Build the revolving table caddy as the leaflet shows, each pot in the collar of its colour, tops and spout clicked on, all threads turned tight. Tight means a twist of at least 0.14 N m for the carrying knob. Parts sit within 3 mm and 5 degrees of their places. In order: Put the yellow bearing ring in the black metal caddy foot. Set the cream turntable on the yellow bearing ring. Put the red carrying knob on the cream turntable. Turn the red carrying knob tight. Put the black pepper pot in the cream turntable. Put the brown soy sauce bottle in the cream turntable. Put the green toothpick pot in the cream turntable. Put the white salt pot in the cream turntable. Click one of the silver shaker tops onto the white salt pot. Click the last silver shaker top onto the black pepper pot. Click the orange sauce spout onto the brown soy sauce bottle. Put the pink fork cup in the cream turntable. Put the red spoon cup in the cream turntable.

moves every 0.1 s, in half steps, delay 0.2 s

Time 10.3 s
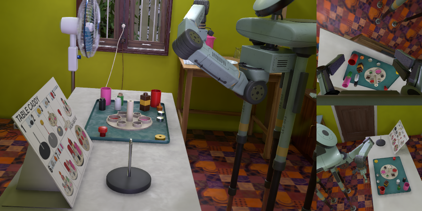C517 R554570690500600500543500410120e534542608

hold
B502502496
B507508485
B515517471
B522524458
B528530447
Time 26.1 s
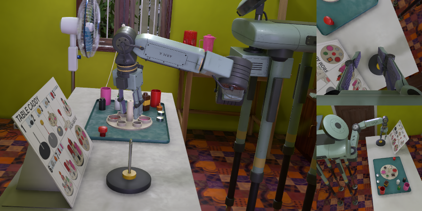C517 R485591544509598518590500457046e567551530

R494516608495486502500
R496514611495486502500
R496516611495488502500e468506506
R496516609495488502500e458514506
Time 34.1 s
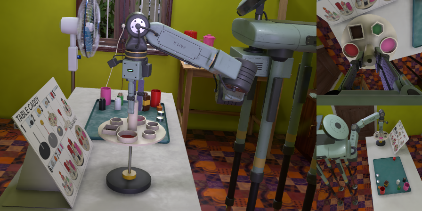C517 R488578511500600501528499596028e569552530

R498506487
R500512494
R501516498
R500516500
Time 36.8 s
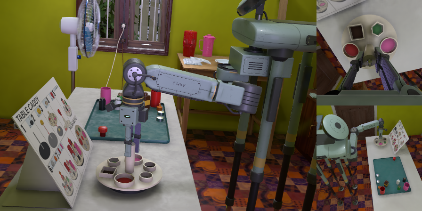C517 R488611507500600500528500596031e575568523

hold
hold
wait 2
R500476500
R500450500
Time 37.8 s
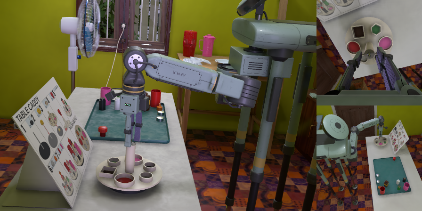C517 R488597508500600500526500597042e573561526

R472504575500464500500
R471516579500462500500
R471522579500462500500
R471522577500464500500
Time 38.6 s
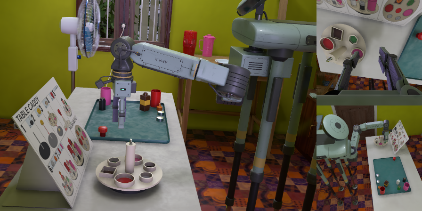C517 R474601542500600499469501595053e563556529

R471520577502464501500
R472520575502462501500
R471520579502462501500
R473520577500464500500e454512516
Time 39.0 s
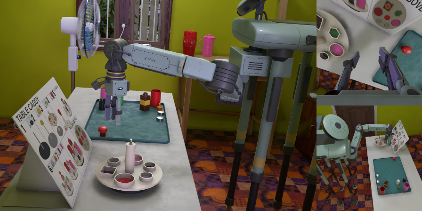C517 R468605557500600500446500584053e555554533

R473520577500464500500e449526514
R471522577502462501500e451516519
R471522577502462501500e452498528
R474520576500464500500e453496530
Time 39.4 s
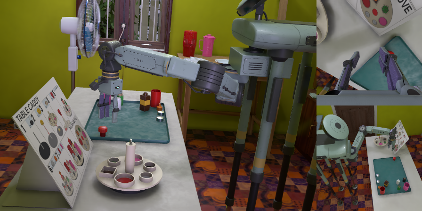C517 R461610576500600500422500563053e544556537

R472526575499464502500
R473534571499466502500
R484538547502476501500
R492538523502488501500
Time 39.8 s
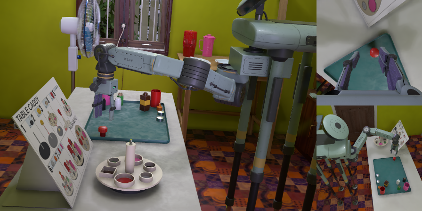C517 R456616591500600499410500543053e533556544

R498524506
R500508500
hold
hold
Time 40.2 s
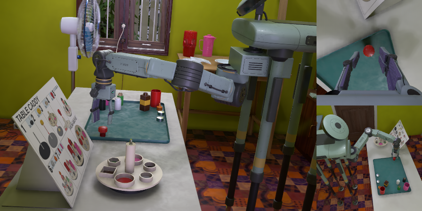C517 R455621594500600500407500538053e531558545

hold
R500510500500492500500
R500520500500484500500
R500536500500486500500
R502546501500490500500
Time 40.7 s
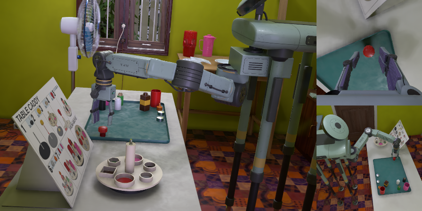C517 R455623593500600500405500532053e530559544

R502538501
R500522500
R500510500
hold
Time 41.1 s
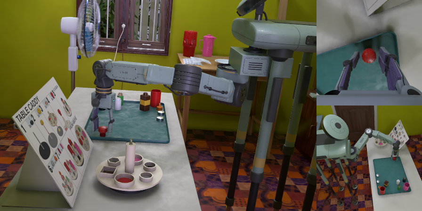C517 R455631594500600500404500528053e530562544

hold
R500498500500500500460
R500498500500500500460
R500500500500500500460
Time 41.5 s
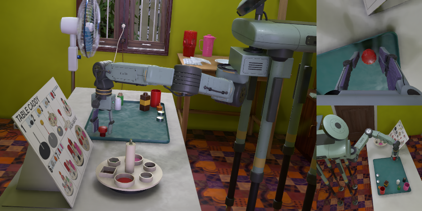C517 R455631594500600500404500528052e530562544

R500500500500500500460
R500500500500500500461
hold
hold
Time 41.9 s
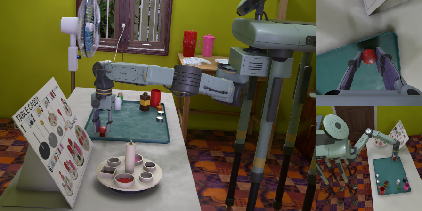C517 R455631594500600500404500528036e530562544

hold
hold
hold
R500476500
R502450494500498500500
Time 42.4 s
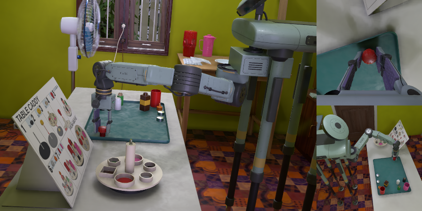C517 R455631594500600500404500528036e530562544

R511434468500490500500e527476488
R522432438500480500500e542496470
R531438417501474498500e553500463
R534446408501472498500
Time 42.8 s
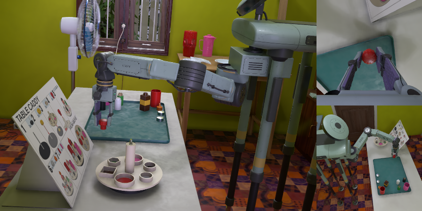C517 R457618587499600500402499521036e536558541

R535452406498472499500
R535454404498470499500
R535458406501470498500
R534458402501470498500
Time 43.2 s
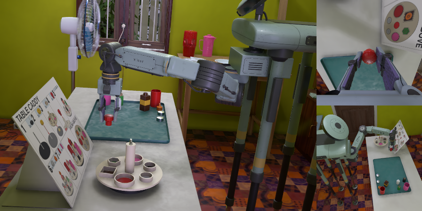C517 R466606564499600500400499496036e550554535

R536460402500470500500
R535460404498470499500
R536460402498470499500
R533460405500470500500e532506488
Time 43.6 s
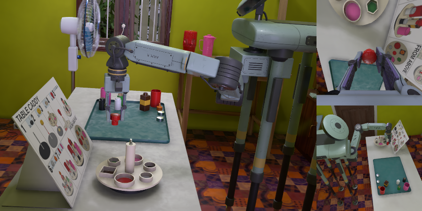C517 R474598545500600500403500476036e562551532

R534460402500470500500e524518485
R536462402499470497500e522508493
R535464406499470497500e515496499
R532466407498472499500e511498498
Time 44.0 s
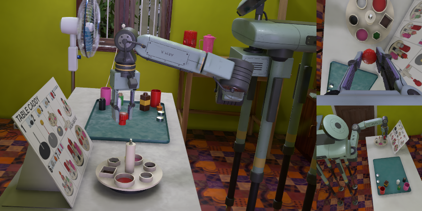C517 R482589524500600501411500454036e569552530

R525478426498478499500e507502498
R519490452498484499500
R508496475498492499500
R503500492
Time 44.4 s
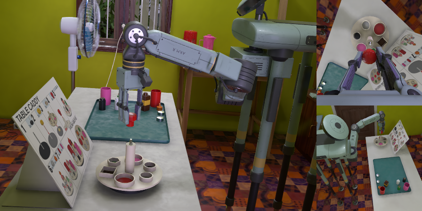C517 R488584507500600500421500439036e571552529

hold
hold
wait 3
R500516500
R500534500
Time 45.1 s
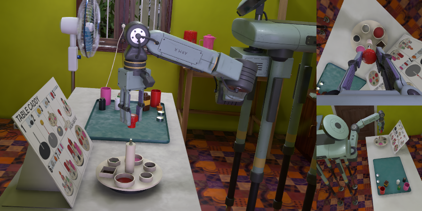C517 R488584507500600500421500439036e571552529

R500544500
R500544500
R500534500
R500522500
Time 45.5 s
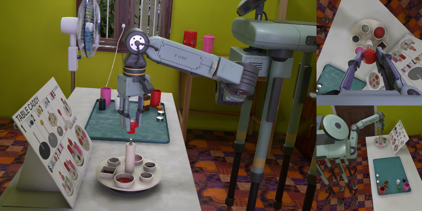C517 R488591507500600500421500439036e573556528

R500516500
R500516500
R500510500
hold
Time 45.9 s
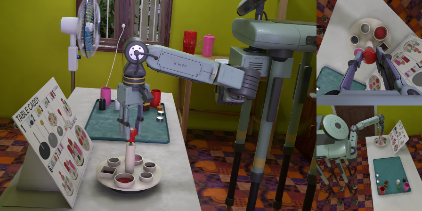C517 R488597507500600500421500439036e574557527

hold
R497504501500514500500
R497504501500536500500
R497504501500566500500
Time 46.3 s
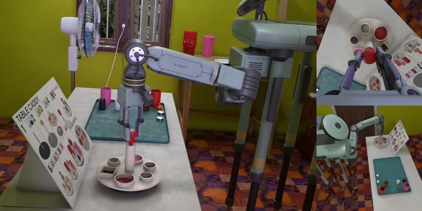C517 R488597507500600500419500442036e574558527

R497504501500594500500
R497504501500606500500
R497504501500608500500
R497504501500608500500e501508498
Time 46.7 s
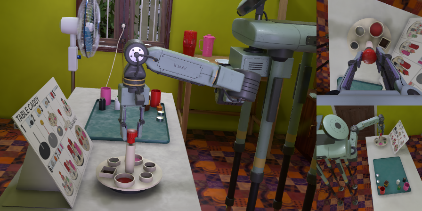C517 R488597507500600500400500490036e573560526

R497504501502608501500e504498501
R497504501500610500500
R499504502500606500500
R499504502500608500500e498498499
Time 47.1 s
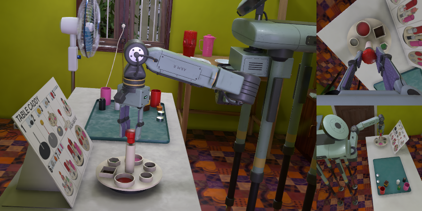C517 R488597507500600500425500566036e573561526

R499504502500608500500e501490503
R500504500500606500500
R500504500500608500500
R500504500500606500500e497508497
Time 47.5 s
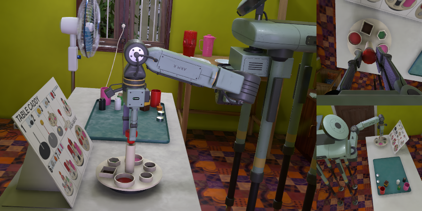C517 R488597507500600500496500600036e573561526

R500504500500608500500e501490503
R498504499500608500500
R498504499500608500500
R498504499500608500500e499506497
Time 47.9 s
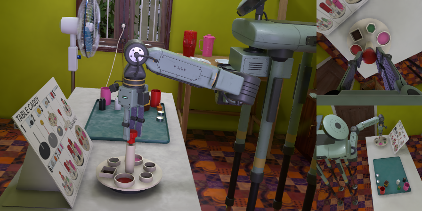C517 R488597507500600500576500565036e573561526

R498502499500608500500e503490503
R498502499500610500500
R498502499500610500500
R498502499500608500500
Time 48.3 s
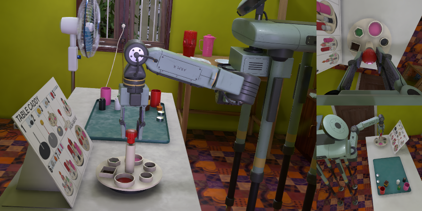C517 R488597507500600500600500500036e573561526

R498502499499606502500e499504497
R496502499499608502500e503488503
R496502499500600500500
R496502499500562500500
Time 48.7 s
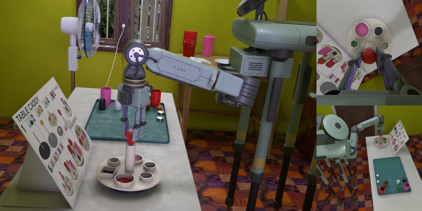C517 R488597507500600500569500427036e573561526

hold
R496502499499504502500
hold
R496502499499500502510
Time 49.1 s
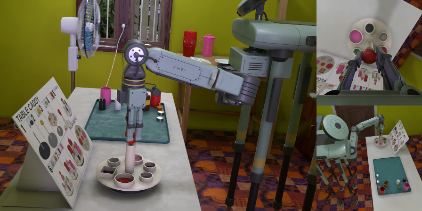C517 R488597507501600500537500407036e573561526

hold
hold
hold
R502500501500494500500
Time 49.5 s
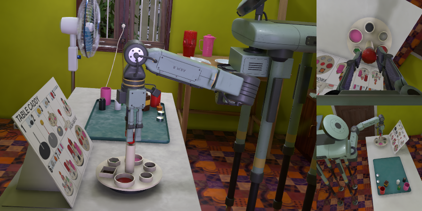C517 R488597507500600500537500407046e573562525

R500500500500456500500
R500500500500414500500
R500500500500394500500
R500500500500392500500
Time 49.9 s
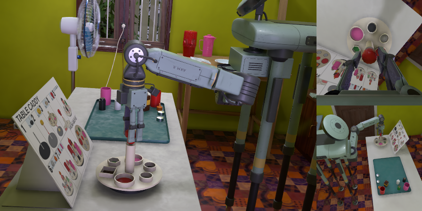C517 R488597507500600500566500425046e573560526

R500498500500392500500e504476508
R500500500500392500500
R500500500500392500500
R500500500500392500500
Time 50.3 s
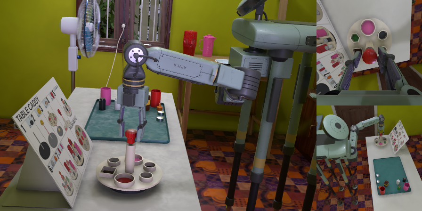C517 R488597507500600500600500496046e574556527

R500498500500392500500
R500500500500392500500e503502499
R500500500500392500500
R500502500500392500500e506498502
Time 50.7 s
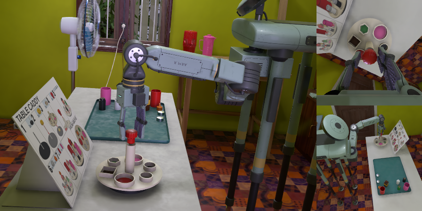C517 R488597507500600500570500571046e574554528

R500500500499390502500e501504498
R500500500500392500500
R500500500500392500500e501496503
R500498500500392500500e501506498
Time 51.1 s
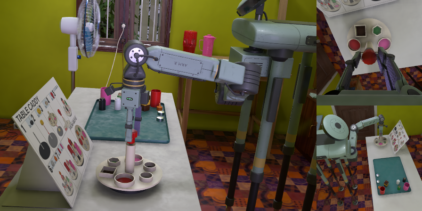C517 R488597507500600500496500600046e574553528

R500500500500392500500
R500500500500392500500e501494503
R500500500500394500500e501504498
R501500498500392500500
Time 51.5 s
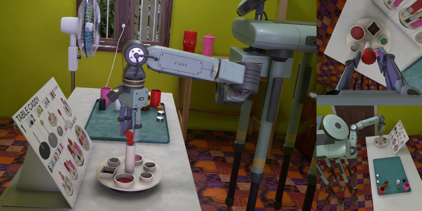C517 R488597507500600500418500557046e574553529

R500500500500394500500e499494502
R502500501500390500500e499508496
R500500500500394500500
R500500500500392500500e499496502
